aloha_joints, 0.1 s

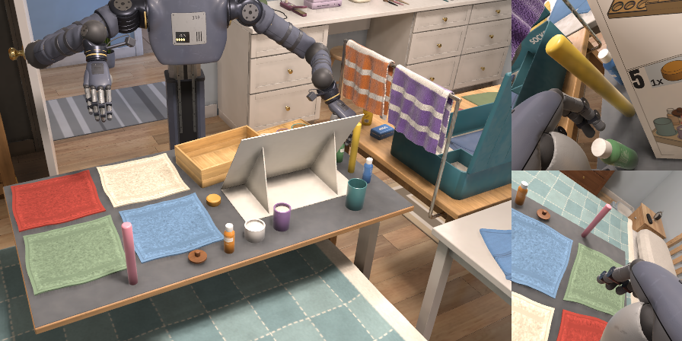R joints 59 60 -41 115 59 -88 41, 540 -300 293, 0 0 -100, 100 0 0, 96, tips 15 -12 123, 21 106 124, 4 106 125, -13 107 122, -28 104 102. L joints 6 58 -9 106 26 -78 62, 496 477 90, 0 0 -100, -75 -66 0, 41, tips 15 -19 124, 23 -75 125, 6 -75 125, -10 -40 66, -22 -39 60. Torso joints 732. Base. Camera 2054 -226 1004, -82 21 -53, 23 97 3
[0.109, 1.010, -0.163, 1.857, 0.459, -1.367, 1.075, 0.43, 0.015, -0.019, 0.124, 0.023, -0.075, 0.125, 0.006, -0.075, 0.125, -0.010, -0.040, 0.066, -0.022, -0.039, 0.060, 1.034, 1.055, -0.717, 1.999, 1.028, -1.537, 0.716, 1.00, 0.015, -0.012, 0.123, 0.021, 0.106, 0.124, 0.004, 0.106, 0.125, -0.013, 0.107, 0.122, -0.028, 0.104, 0.102, 0.732, 0.000, 0.000, 0.000]

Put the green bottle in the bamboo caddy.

[0.110, 1.010, -0.163, 1.856, 0.459, -1.367, 1.075, 0.35, 0.015, -0.023, 0.124, 0.023, -0.070, 0.125, 0.006, -0.070, 0.125, -0.010, -0.041, 0.066, -0.021, -0.039, 0.059, 1.034, 1.055, -0.717, 1.999, 1.028, -1.537, 0.716, 1.00, 0.015, -0.012, 0.123, 0.021, 0.106, 0.124, 0.004, 0.106, 0.125, -0.013, 0.107, 0.122, -0.028, 0.104, 0.102, 0.732, 0.000, 0.000, 0.000]
